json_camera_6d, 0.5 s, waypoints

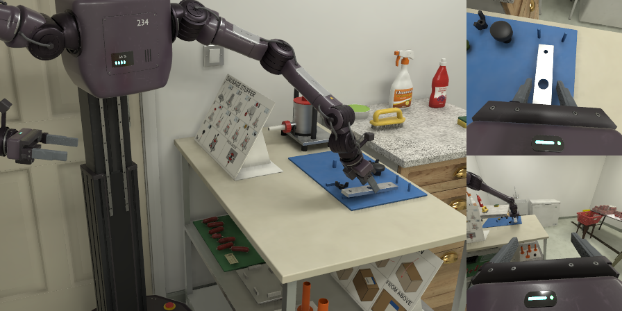R -387 -16 1287, 99 11 10, 7 28 -96, 110. L 442 94 1789, 53 65 54, 42 35 -84, 51. Base. Camera 821, 0 -92 -39
{"right": {"position": [-0.387, -0.016, 1.287], "rotation": [0.138, -0.953, -0.268, 0.067, 0.279, -0.958], "gripper": 0.110}, "left": {"position": [0.442, 0.094, 1.789], "rotation": [0.736, -0.672, 0.086, 0.421, 0.354, -0.835], "gripper": 0.051}, "base": [0.000, 0.000, 0.000]}

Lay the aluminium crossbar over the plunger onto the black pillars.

{"right": {"position": [-0.388, -0.016, 1.288], "rotation": [0.138, -0.953, -0.269, 0.067, 0.280, -0.958], "gripper": 0.110}, "left": {"position": [0.448, 0.107, 1.798], "rotation": [0.735, -0.672, 0.085, 0.419, 0.352, -0.837], "gripper": 0.028}, "base": [0.000, 0.000, 0.000]}
